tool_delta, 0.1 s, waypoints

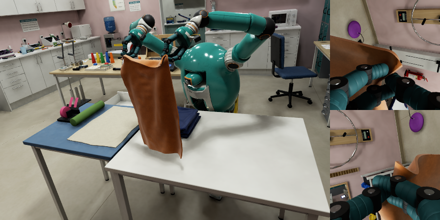R -203 182 1048, -47 51 -72, 29 86 41, 0, tips 0 0 143, 12 -5 141, -12 9 145. L -13 178 889, -68 49 -54, -39 -87 -31, 0, tips 0 9 144, 12 -4 146, -12 8 142. Base. Camera 1476, -4 41 91, 99 10 0

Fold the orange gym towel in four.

R501495498499500501500t500526481i500488492m500475488 L501506497500500500500t500470479i500525486m500514490 B500500500
